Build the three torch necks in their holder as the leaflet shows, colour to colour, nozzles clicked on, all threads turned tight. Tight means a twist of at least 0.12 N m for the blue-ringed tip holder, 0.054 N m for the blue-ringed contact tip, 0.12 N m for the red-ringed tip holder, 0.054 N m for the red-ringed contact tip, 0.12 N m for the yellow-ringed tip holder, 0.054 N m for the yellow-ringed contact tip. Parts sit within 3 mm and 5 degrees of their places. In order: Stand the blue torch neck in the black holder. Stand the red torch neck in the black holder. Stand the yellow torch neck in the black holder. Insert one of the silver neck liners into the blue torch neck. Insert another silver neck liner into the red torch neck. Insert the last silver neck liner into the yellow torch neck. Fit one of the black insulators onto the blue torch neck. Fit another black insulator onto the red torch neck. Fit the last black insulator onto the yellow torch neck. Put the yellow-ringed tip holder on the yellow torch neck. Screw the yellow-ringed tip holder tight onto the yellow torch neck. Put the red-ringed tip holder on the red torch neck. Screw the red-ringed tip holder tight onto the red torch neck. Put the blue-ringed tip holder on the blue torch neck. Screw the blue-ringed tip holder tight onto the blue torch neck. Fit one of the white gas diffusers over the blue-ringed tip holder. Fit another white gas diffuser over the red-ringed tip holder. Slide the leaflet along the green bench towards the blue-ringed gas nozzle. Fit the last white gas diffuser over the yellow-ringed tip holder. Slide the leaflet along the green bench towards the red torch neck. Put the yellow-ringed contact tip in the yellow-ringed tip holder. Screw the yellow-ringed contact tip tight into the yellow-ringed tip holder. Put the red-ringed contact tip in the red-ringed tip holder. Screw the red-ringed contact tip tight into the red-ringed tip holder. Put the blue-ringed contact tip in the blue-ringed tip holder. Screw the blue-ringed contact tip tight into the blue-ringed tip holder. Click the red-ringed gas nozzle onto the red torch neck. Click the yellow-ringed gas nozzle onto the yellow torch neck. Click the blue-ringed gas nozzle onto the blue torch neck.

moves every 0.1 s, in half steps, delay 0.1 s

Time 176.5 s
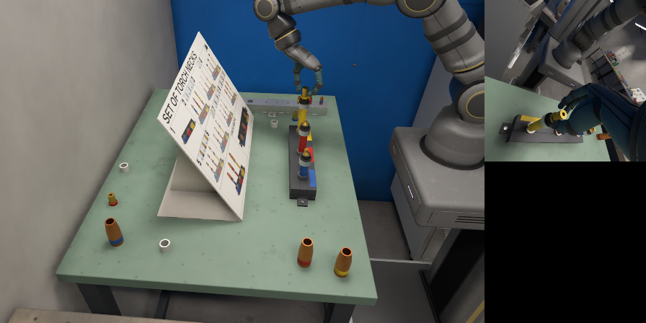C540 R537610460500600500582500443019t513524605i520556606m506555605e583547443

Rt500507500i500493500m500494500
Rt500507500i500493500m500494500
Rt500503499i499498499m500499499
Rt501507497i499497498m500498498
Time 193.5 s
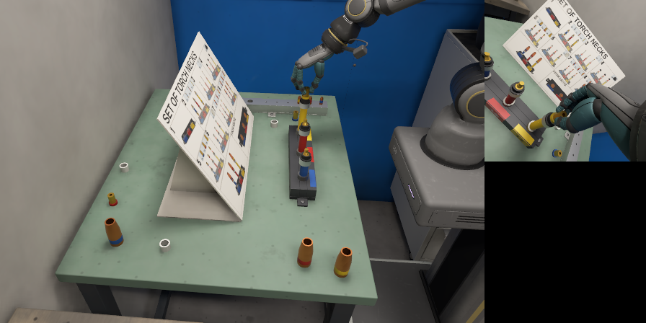C540 R538610460501600499403501523007t512529604i520547606m505550605e628530429

R496500500501592503500
R498500499500596500500
R497502501501606498500
R497502501501618498500
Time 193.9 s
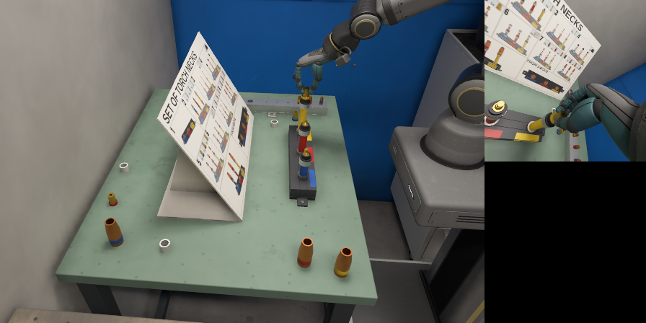C540 R538610459501600499423501564007t511529604i520547606m505550605e626530423

R496500503502630501500
R496498503504638502500t505507498m500496499
R496498503504642502500
R498500504503630499500e393536604
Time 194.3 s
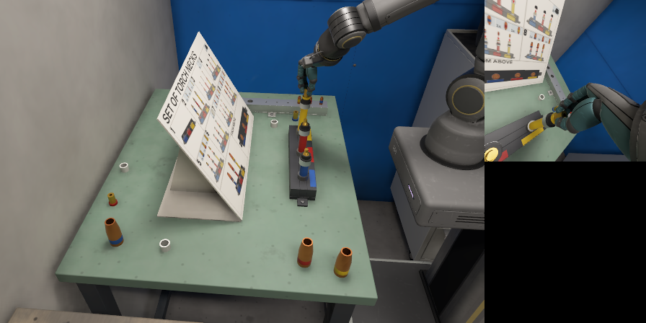C540 R537610460500600499496501600007t512529604i520545605m505552606e613531434

R499500502503590499500t502507498i500500499
Rt500505499i500499500m500494498
hold
hold
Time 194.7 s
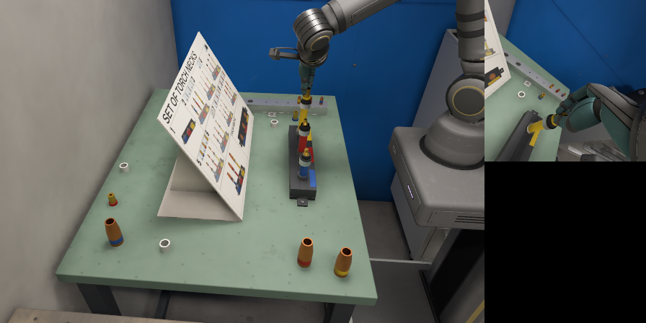C540 R537610460500600500534500594005t514530604i519544605m506551606e603535443

hold
hold
hold
R500502500498488499500t500504499m500496499
R500502500498474499500t500501500m500499500
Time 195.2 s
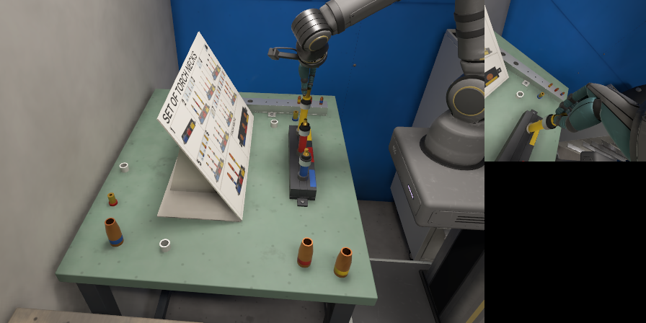C540 R537610460500600500533500594005t514530604i519543605m506551606e603535442

R500504500500452500500t500499500i500501500m500501500
R500502500500434500500t500498500i500502500m500501500
R500502500501420498500t500498500i500503500m500502500
R500502500500412496500t500497500i500503500m500503500
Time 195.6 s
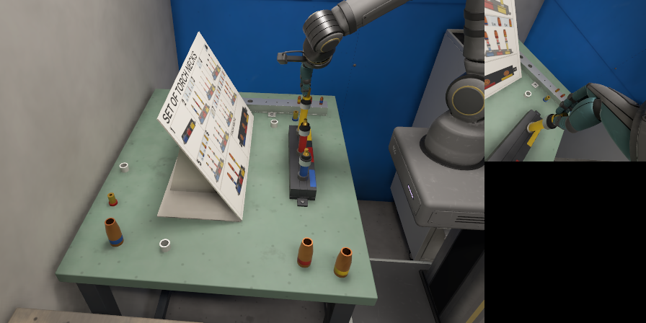C540 R537611460501600500495500600009t514527605i519546605m506553606e611532436

R500502500503408490500t499493499i500510500m500506499
R497500501507408483500t499491500i501513501m500506499
R497500501512408477500t499494500
R496500498518410471500
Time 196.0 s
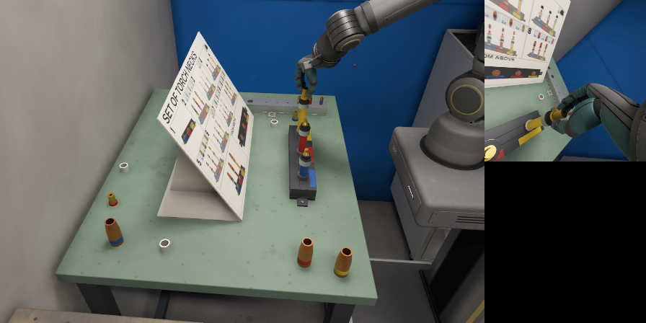C540 R537611460509599507445500584026t513520605i520558606m506559605e619531427

R496502498525414470500i500502500
R496502495532416470500m499500500
R498504495540420472500
R499504493548422474500
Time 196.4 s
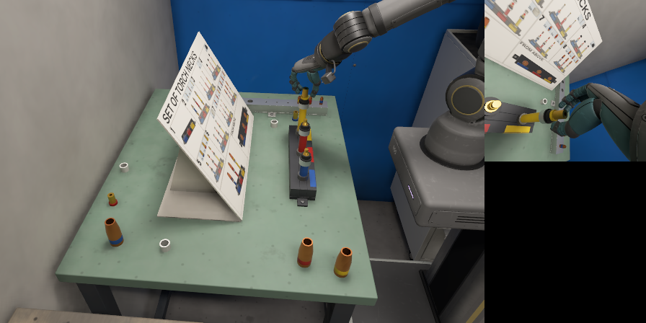C540 R537611460517595528415500553027t513519605i520559605m505559605e622531424

R501504494556428476500e514502471
R501506494562434479500
R503508495566446483500
R503510495568458487500
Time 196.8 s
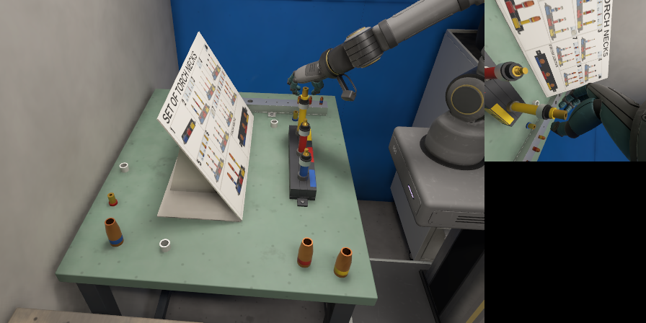C540 R537612460509574567401500514027t513519605i520559605m505559605e624531420

R501510494566474492500
R497508496562486495500
R496504495551494498500
R495502497543498501500
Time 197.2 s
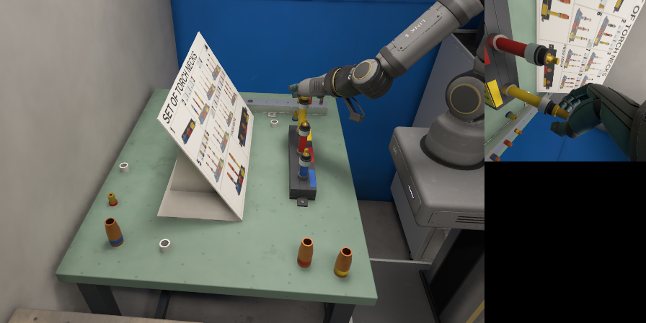C540 R537612460505547588400501505027t513519605i520559605m505559605e616531430

R496502498531500501500
R498504499525500500500
hold
hold
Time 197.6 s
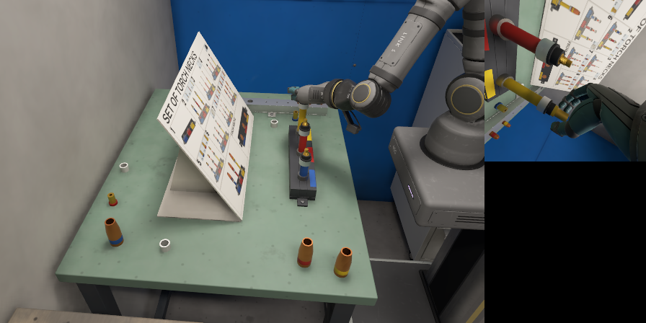C540 R537612459504535594400500505027t513519605i520559605m505559605e606534441

hold
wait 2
R498498504
hold
hold
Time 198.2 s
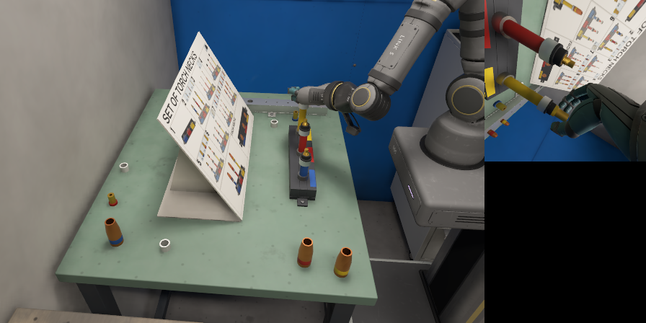C540 R537612460504534594400500505027t513519605i520559605m505559605e606534441

hold
Rt500503500i500497500m500497500
Rt500505500i500494500m500495500
Rt500505500m500495500
Rt500505500i500494500m500494500
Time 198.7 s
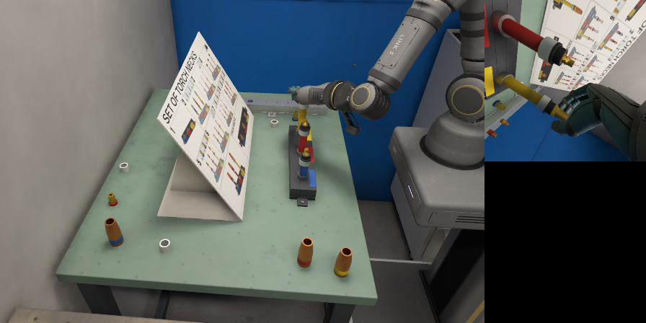C540 R537612460504534594400500505019t513523605i520554606m505555606e606534441

Rt500504500i500494500m500494500
Rt500504500i500494500m500494500
Rt499500500i500499500m500494500
Rm500494499
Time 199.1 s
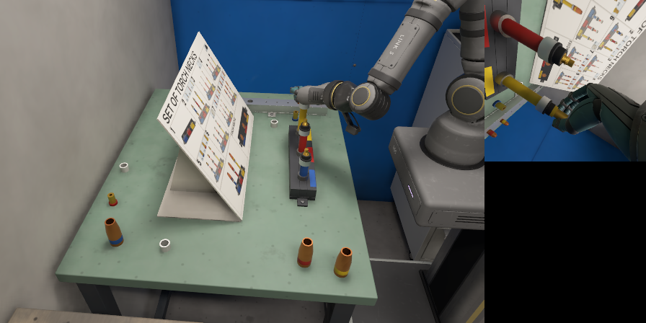C540 R537612460504534594400500505012t513525605i520551606m505547606e606534441

Rm500494499
Rt501510497i499494498m500497498
Rt503526490i498486495m499491495
Rt505538480i496480491m499485490
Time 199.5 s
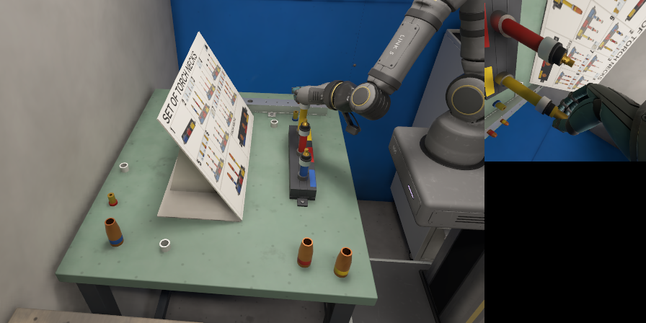C540 R537612460505534594400500505000t513532603i520547605m504542603e606534441

R500500500t504532483
R499502490t505530482i495481490m500490493
R498502478t504528482i495481490m499491494
R496502470t504529482i494480490m499490494
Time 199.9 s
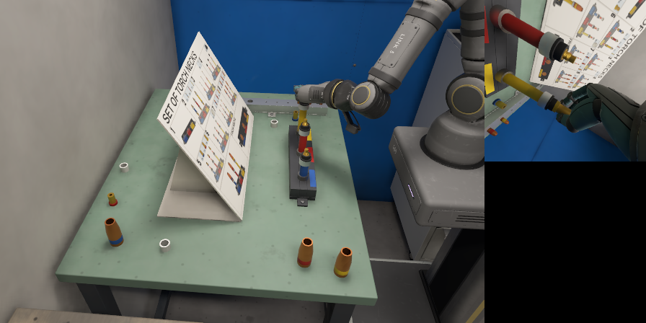C540 R537612461505534594400500506000t513536602i519546604m504537601e606534441

R493500467500504500500i495479489m499489493
R488500468500524500500t505531480i496479490m499489493
R482500470498546499500
R477500471499566497500
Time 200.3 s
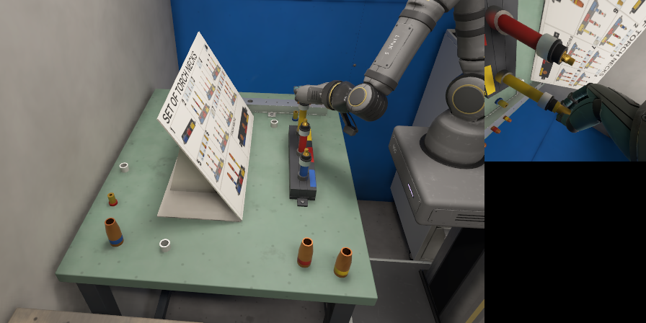C540 R537612460516535592402499518000t513535602i519546605m504537601e599537444

R474500477499574497500e392564505
R473502478501576498500t506533478m499489492e402560479
R471502482501576498500e416554459
R471502486501578498500e426552448
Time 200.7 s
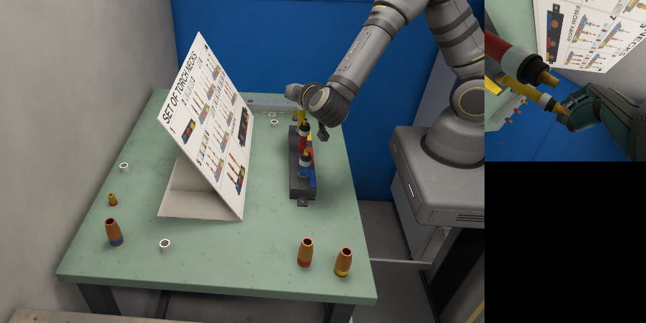C540 R537612460558534574421500562000t512535602i519546605m504537602e585546444

R471502491500578500500e431554447
R470500493500578500500e436558449
R468500496500574500500e441562454
R469500494500552500500e456550467
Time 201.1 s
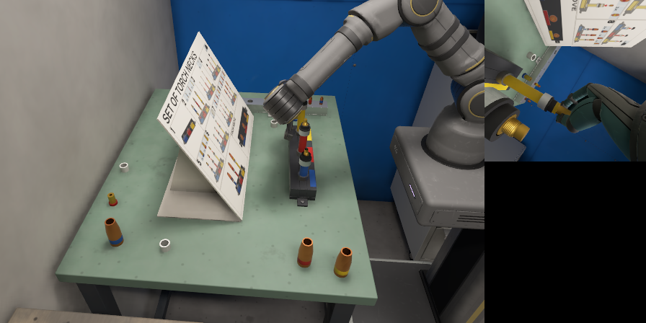C540 R537612459585533542456500590000t512533603i519544605m504536601e575554437

R470500493499528502500
hold
hold
hold
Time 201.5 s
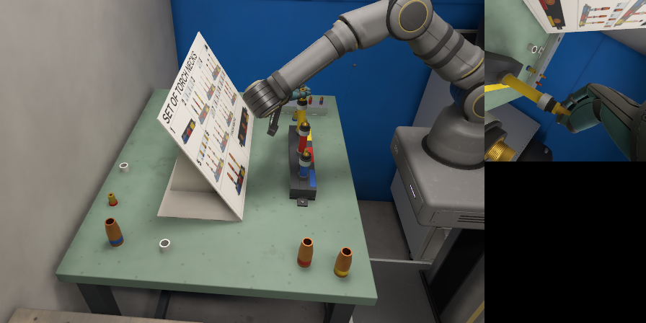C540 R537612459587534535463500593000t512533603i519545605m504536601e572557435

R485500499t505528485i497485493m499492495e501498489
R495500502t501510496i499495498m500497498e508488486
R496500503t500499500i499501500m500501500
R496502500500498500500i499502500m500502500
R496500498500488500500t499499500i500503500m500502500e510486485
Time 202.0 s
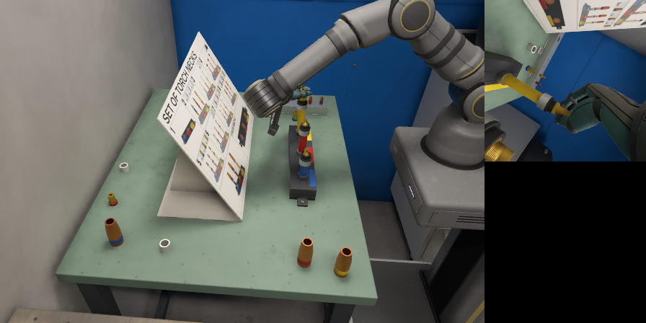C540 R537612460587534536462500593000t512530604i519546605m505537601e574555433

R497500496500472500500t500499499i500503500m500503500
R498500495500452500500t500496500i500506500m500509501
R501500494498436499500t500490500i500513500m501519502
R504498493498422499500t500489501i501511500m500523502
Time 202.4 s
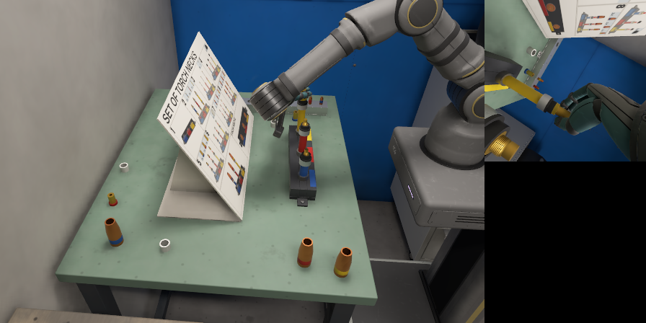C540 R537612460577534554443500582011t512526604i519552605m505547603e579549431

R508498493500414500500t500493501m500516502
R510500494500414500500m500505502
R509500496500418500500t501500500m500498501
R508500498498428499500
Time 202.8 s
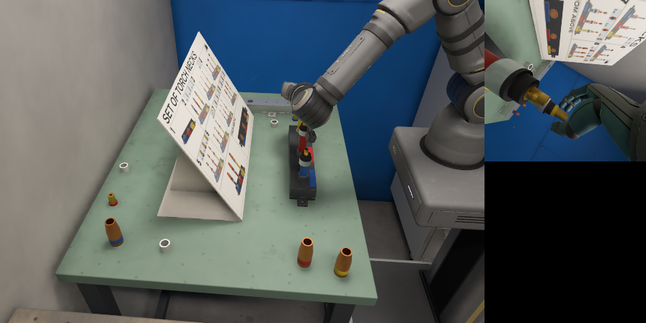C540 R537612460543534584411500546029t512519604i520560605m505561605e593538429

R507500499498436499500
R507500499497448501500
R504500500500458500500
R504500500500470500500
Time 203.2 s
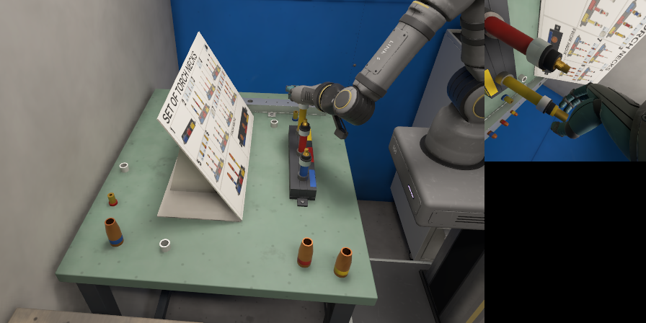C540 R537612460516534593402500517027t513520604i520560605m505559605e605533429

R502500501500478500500
hold
hold
R499500502500498500500
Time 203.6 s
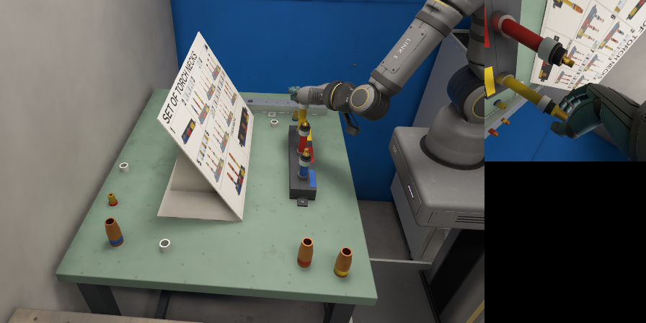C540 R537612460505534594400500505027t513520604i520560605m505559605e608532429

hold
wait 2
Rt500504500i500497500m500495500
hold
Ri500497500m500495500
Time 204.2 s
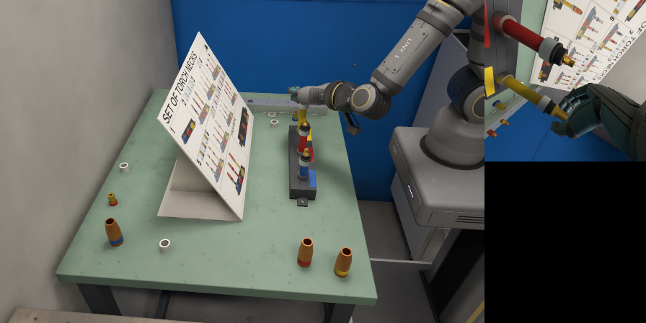C540 R537612460504534594400500505022t513522604i520558605m505556605e609532429

Rt500503500i500497500m500495500
Rt500503500i500497500m500495500
Ri500497500m500495500
Rt500503500i500497500m500495500
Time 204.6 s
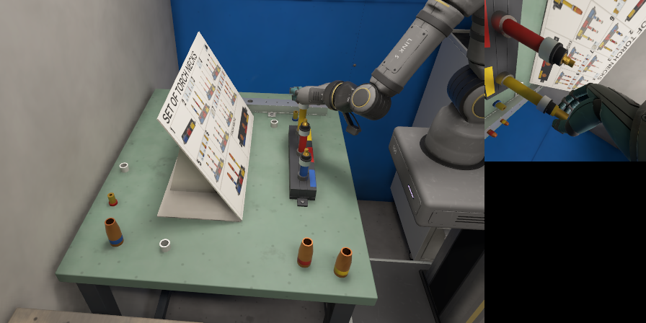C540 R537612460504534594400500505014t513525604i520554605m505550605e609532429

Rt500503500i500497500m500495500
Rt500499500i500497500m500500499
Ri500496500m500501499
hold
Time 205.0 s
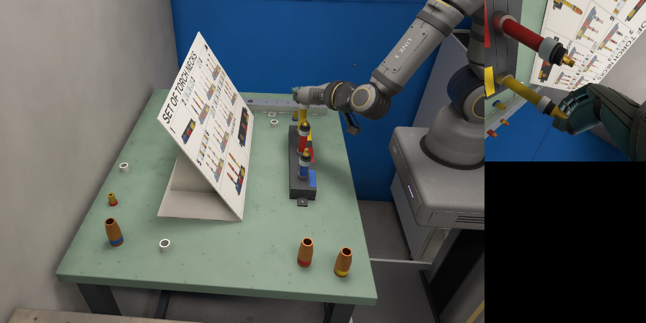C540 R537612460504534594400500505013t513524604i520551605m505549605e609532429

Rt500507499i500499500m500496499
Rt501519494i499494497m499491496
Rt502521493i498493497m499490496
R499500497t502522491i498490496m499489495
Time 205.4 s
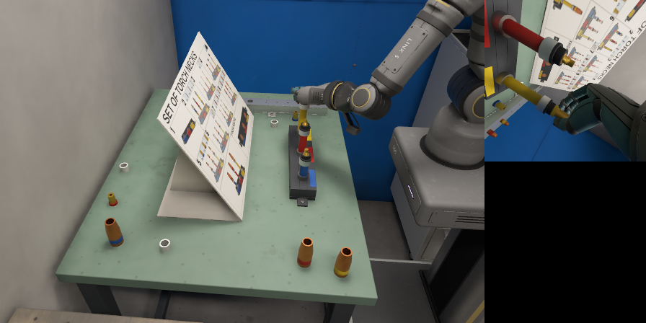C540 R537612460504534594400500505003t513531603i520550604m505545603e609532429

R499500490t503521490i498487495m500491495
R497500480t503522488i498485493m500490494
R496500473t504525486i497483492m499490493
R492500473500512500500t505528483i497481491m499488492
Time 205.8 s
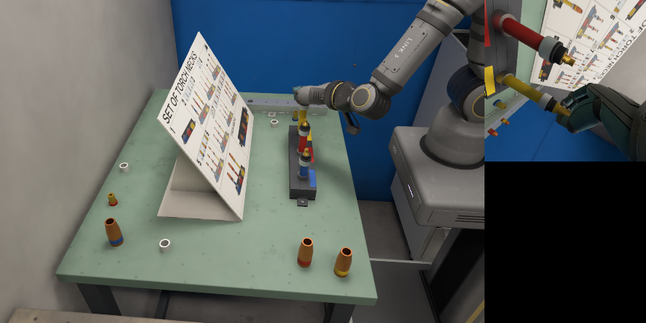C540 R537612460505534594400500506000t512534602i516549604m504542603e608532429

R485498474500536500500t506530480i499482491m501487491
R479498475500558500500t507532480i501481492m499485491
R476498478500572500500
R472498480500576500500
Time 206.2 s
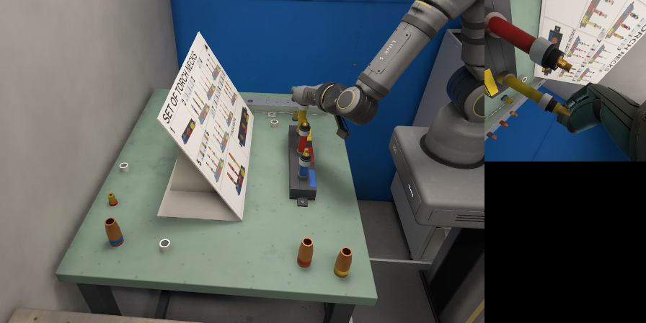C540 R537612460535534587407499537000t512534602i520548604m505540602e598536429

R471500482498576499500
R472502485498578499500
R472502489498578499500
R472502489498564499500
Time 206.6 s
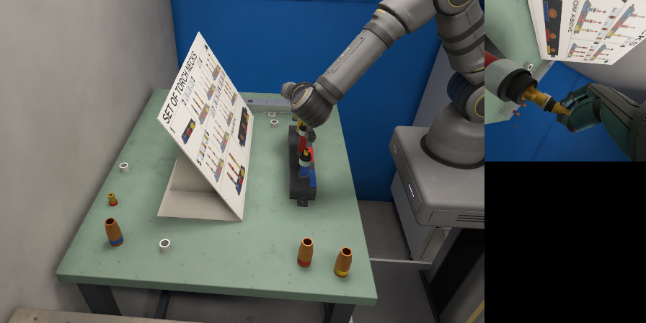C540 R537612460570535563433500574000t512534602i521547604m505539602e583545429

R474502488499540497500
hold
R478502486500504500500
hold
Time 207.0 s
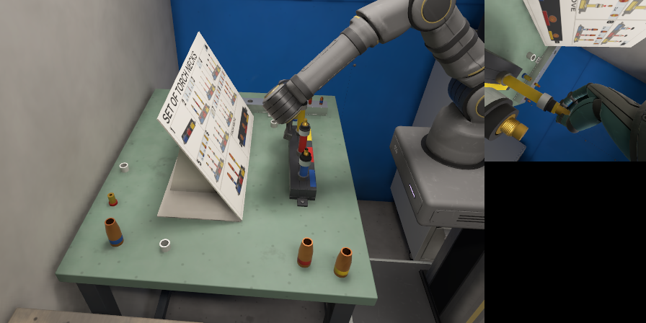C540 R537612459577534554443500582000t512534603i521547604m505539602e578550429

hold
hold
R488502493t505526486i496487494m499491494
R497502501t501510496i499496498m500497498
R499502502t500499500i501500500m500501500
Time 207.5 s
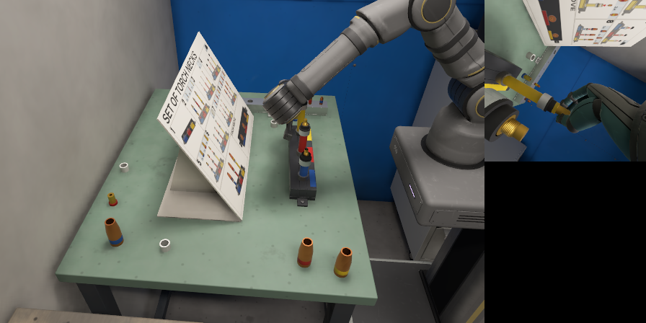C540 R537612460576534555442500581000t512533603i520547604m505539602e579549429

Ri501502500
Rt500498500i501502500m500502500
Rt500498500i501503500m500503500
Rt500495500i501507501m500508501
Rt500489501i501513501m501518502
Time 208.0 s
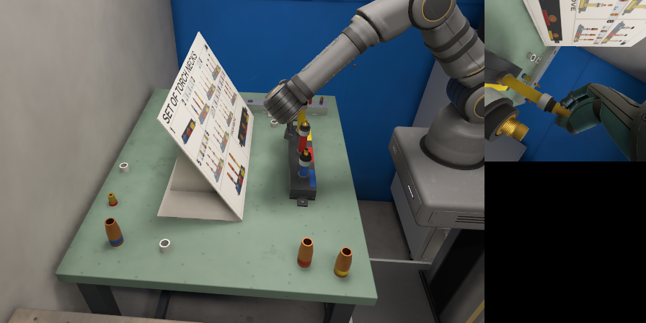C540 R537612460577534554442500582003t512530603i521549604m505542602e579548429

Ri501514500m500518502
Rt501493501i499508500m500511502
R501496503i499500500m500503501
R501482503
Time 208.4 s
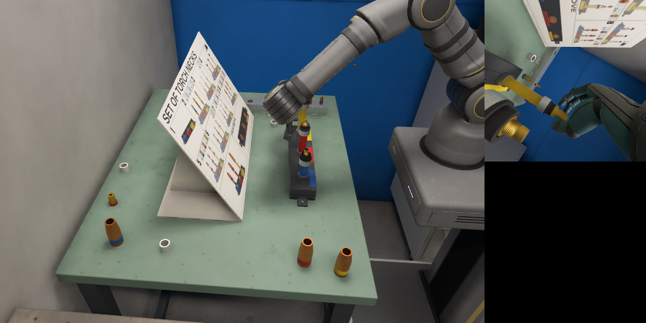C540 R537612459577534554442500582028t512520604i521562605m505560605e579549429

R501468503i499497500
R501456503
R499454502
R499462502
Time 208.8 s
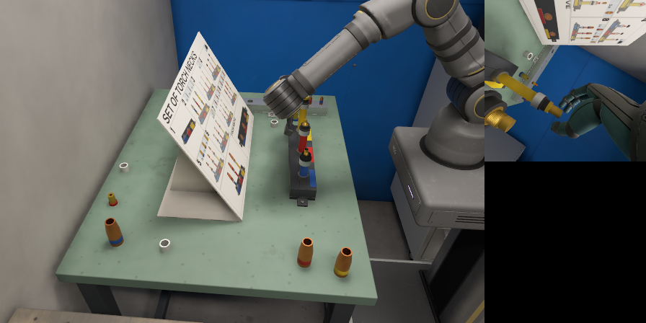C540 R537606460577534554442500582027t513520604i520560605m506559605e582546429

R500470500
hold
R500490500
hold
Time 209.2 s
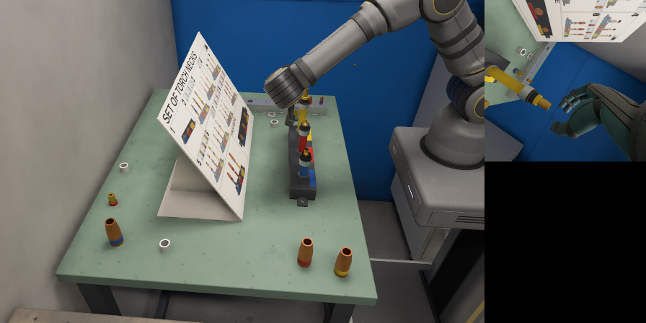C540 R537603459577534554442500582027t513520604i520559605m506559605e583545429

R499498502
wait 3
Rt500496501i500505502m499496498
Rt500487502i498515502m499486488
Rt500477500i495524500m499480473
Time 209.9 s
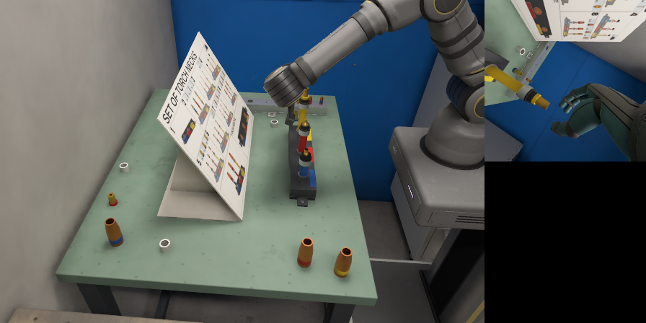C540 R537602460577534554442500582029t513518605i520563606m505557604e583545429

Rt500475498i494523497m500483465
Rt501481497i495515496m501492471
Rt500490498m501498487
Rm500499495
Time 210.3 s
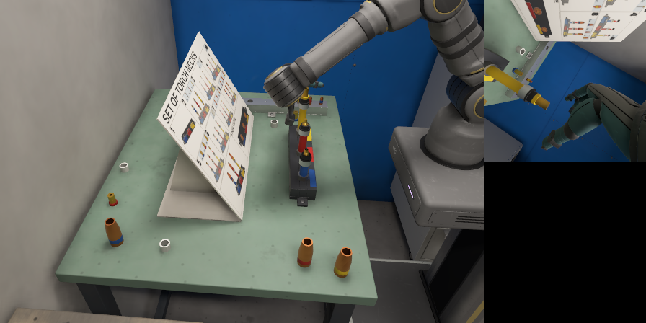C540 R537602460577534554442500582058t513491604i513586605m505537565e583545429

Rm500500497
B500501500
B500509500
B500523500
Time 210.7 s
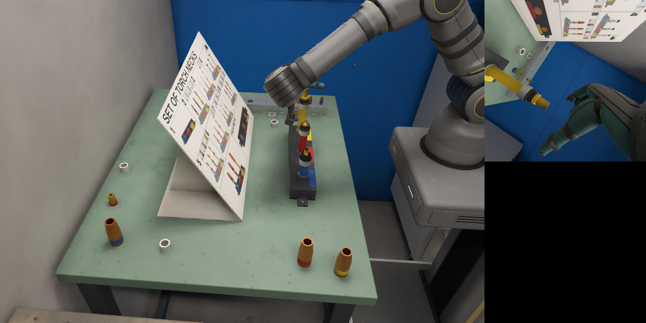C540 R537602459577534554442500582059t513490603i513586605m505537563e583545428

B500538500
B501551500
B501559500
B501563500
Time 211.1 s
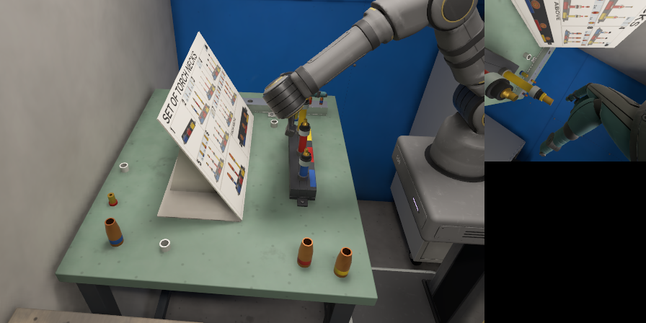C540 R535602443577535554442500582059t513490603i513586605m505537563e581545410

B500561500
B500555500
B500544500
B500530500
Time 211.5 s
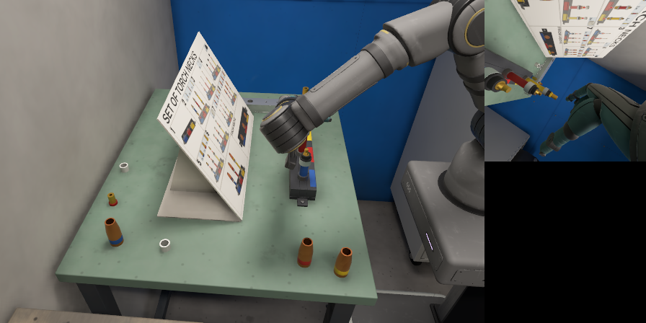C540 R533602419577534554442500582059t513490603i513586605m505537563e579545387

B501515500
B509504500
B523499500
B536499500
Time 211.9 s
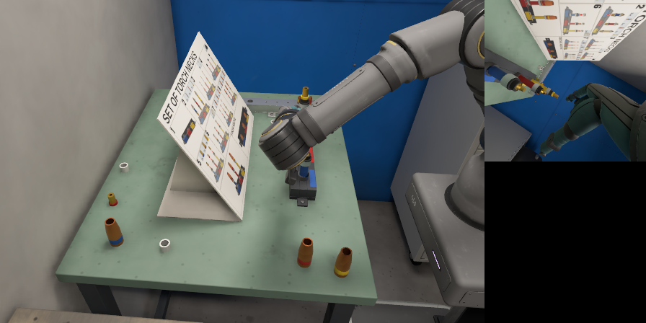C540 R531602414576535554442500582059t513490603i513586605m505537563e576545384

B540499500
B532500500
hold
hold
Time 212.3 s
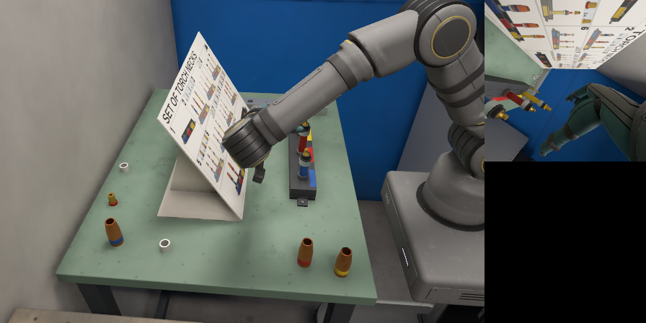C540 R516603416577534554442500582059t513490603i513586605m505537563e563545385

hold
hold
hold
hold
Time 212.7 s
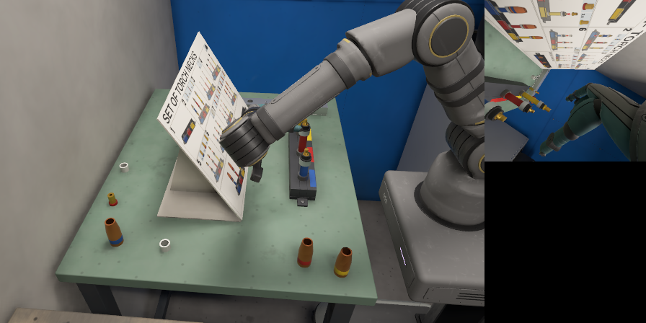C540 R517602415577534554442500582059t513490603i513586605m505537563e563545385

hold
hold
R499508502e500508500
R499522502e500522500
R499540502e500540500
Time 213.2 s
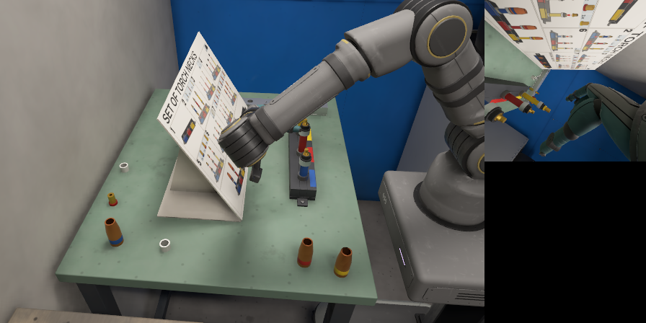C540 R517604415577534554442500582059t513490603i513586605m505537563e563546385

R500556500e498552499
R500564500e497558501
R500564500e497558501
R499558502e497556501
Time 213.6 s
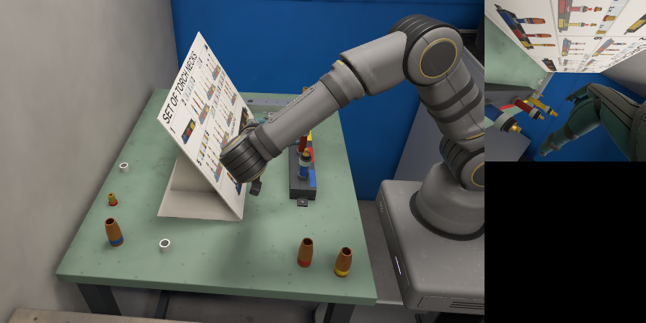C540 R517614415577534554442500582059t513490603i513586605m505537563e563555385

R501554503e500554500
R501554503e500554500
R501554503e500554500
R499552502e500554500
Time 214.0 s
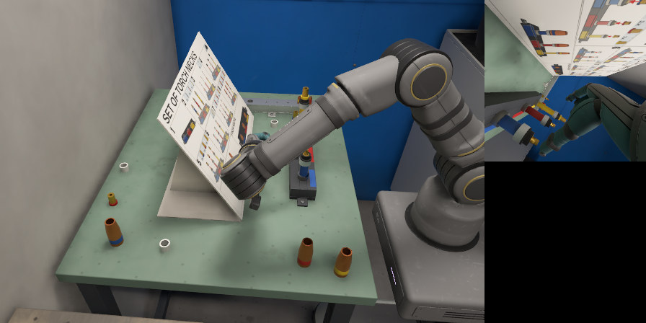C540 R517624415577534554442500582059t513490603i513586605m505537563e563564385

R500552500e500554500
R500550500e503554499
R500540500e504550500
R499524502e504534500
